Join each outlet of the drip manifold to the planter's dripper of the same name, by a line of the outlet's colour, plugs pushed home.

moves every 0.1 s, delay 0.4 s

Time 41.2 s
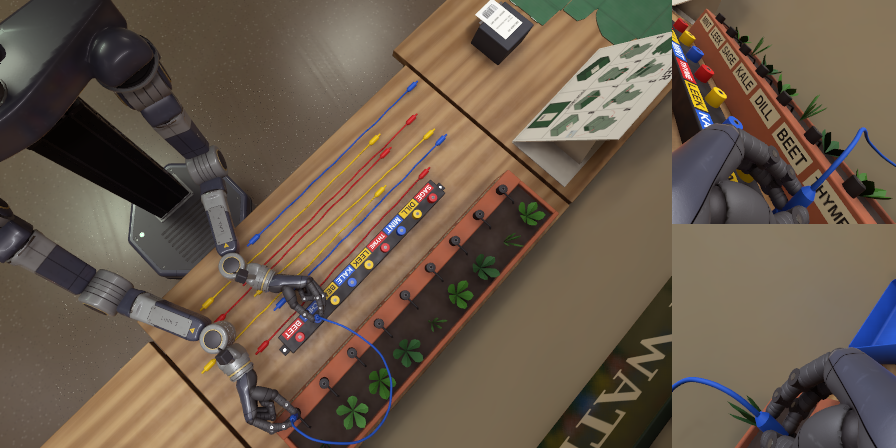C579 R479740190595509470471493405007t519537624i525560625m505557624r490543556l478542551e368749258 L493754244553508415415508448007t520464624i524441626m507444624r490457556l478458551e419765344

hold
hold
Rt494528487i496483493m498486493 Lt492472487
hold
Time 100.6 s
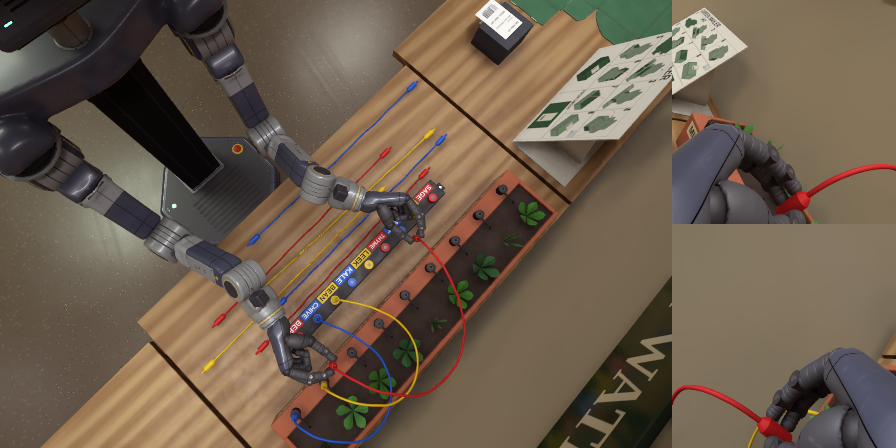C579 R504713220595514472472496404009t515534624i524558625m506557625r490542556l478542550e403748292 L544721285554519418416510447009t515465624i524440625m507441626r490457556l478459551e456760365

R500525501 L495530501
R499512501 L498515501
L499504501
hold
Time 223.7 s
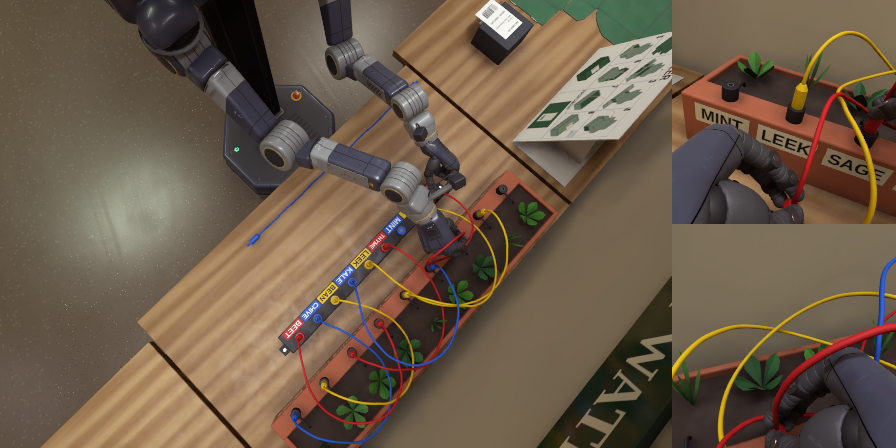C579 R578735287561578510519497402002t516538623i524552625m507558626r490541558l478541553e476726341 L570749320488567427402502518002t517461623i524446625m506442626r490460559l479460553e514756419

R502525499 L501524497t504460476i493524488r499499499
R503525501 L499524496
R503525502 L498524496
R501525502 L498524498
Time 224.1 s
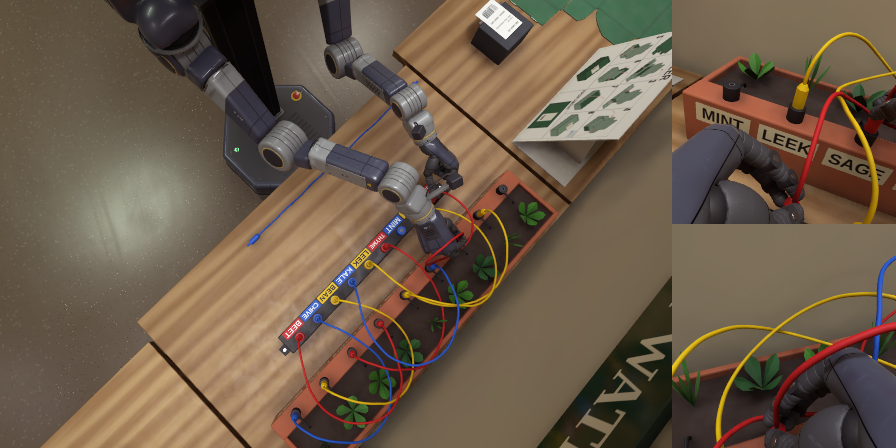C579 R578735287562578510520497402002t516539623i524552625m507558626r490542556l478541551e476726341 L570750320488566426402504518002t517461623i525445626m507442626r490459557l478459551e514756420

R500525502 L498524499
hold
R500525502
hold
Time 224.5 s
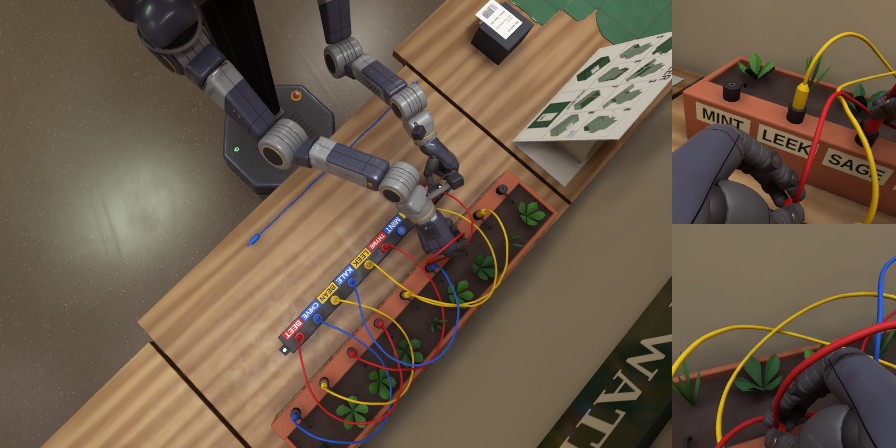C579 R578735287562578509519497402001t516539623i524552625m507559626r490542556l478541551e476725341 L570750320489567426402503518002t518461623i525446626m507442626r490458556l478459551e514757420

hold
R500512501t504537479i494480490m498476487r499501500 L499512499t503462478i493521489m497524486r500499500
R499500500t502522490i497491495m499486493r499500503l500499501 L500500501t500478490i496510494m498514492r500500502l501501503
R495489500t499500500i500506500m500500498r500498508l501498506 L501491505t498501499i499496499m499500497r500501506l501502507
R488476500t499490501i501513500m500506499r500499506l501498505 L501482510t498510501i500489500m499494499l500501505
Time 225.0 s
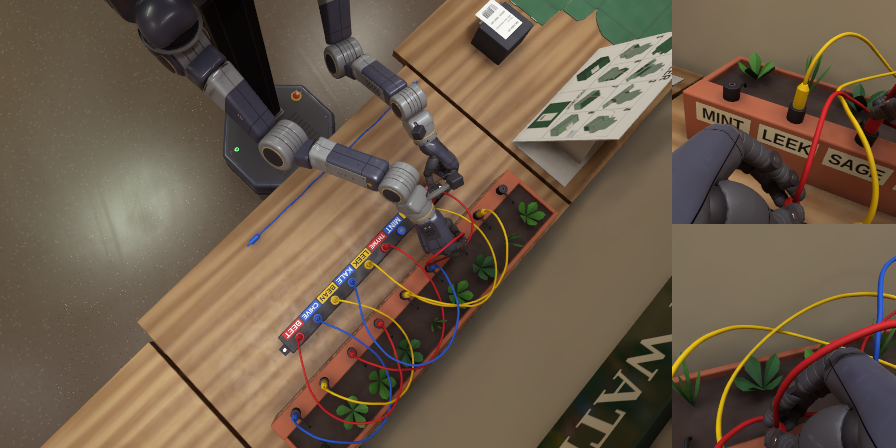C579 R578735287562578510519497402001t516539623i524552625m507559626r490542556l478541551e476726341 L570750320489566426402503518002t518461623i525446626m507442626r490458556l478459551e514757420

R475459500t499489501i501513500m499507499r500499504l501499507 L501467518500500500500t499511501i501489500m501493499r500501507l500501503
R463452502499499501500t499489502i499510501m500507501r500500502 L499459524500501499500t499511502i499491501l500500502
R453462502497497504500t500496501i499503501m500502501r500500502e484502485 L500460526502503498500t500504501i499497501r500501503
R448473501494494506500r500500502e478508484 L501464526505506497500i499500500r500500502
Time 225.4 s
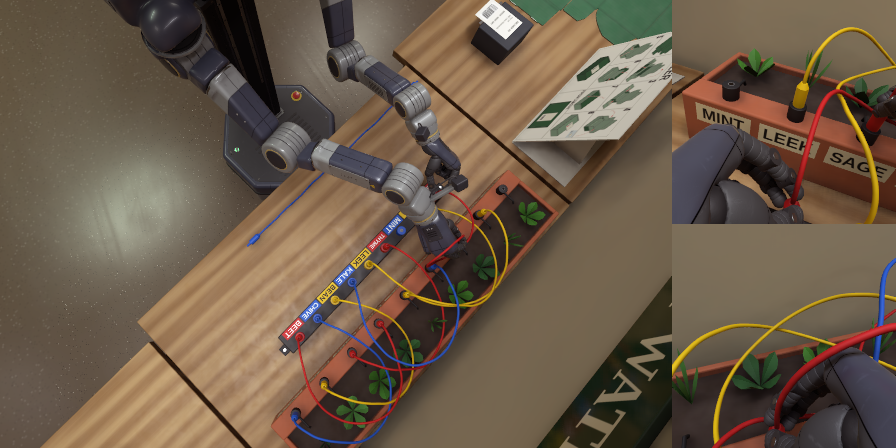C579 R576732286559580512519500402005t516538623i524557625m507559624r490541562l479539555e476724340 L571747321487570429402500519005t516462623i525442625m506441624r490459561l479460556e515755418

R444487502492491510500i500498500r500500502e475512486 L498467528507508494500m500500501l501500501
R441497504490490513500e473515487 L496470532508510491500
R440505503490490513500 L495477538508510489500l501500501
R441510501491491514500 L496487542508509487500
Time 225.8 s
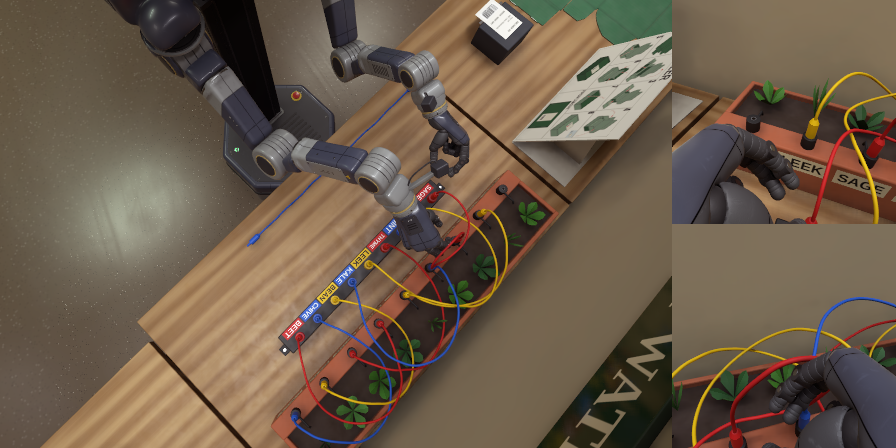C579 R556714287555583510523496403022t515528625i524566626m506565626r490541564l479539559e469726335 L572729332486572432403502523023t515472625i524434626m507435625r490460566l478460558e519751415

R442515499491491514500 L498499544509508487500
R443519498492491514500 L499510544509507487500
R444522496494492513500 L501518542509506487500
R445524496495492513500 L502523540510505488500
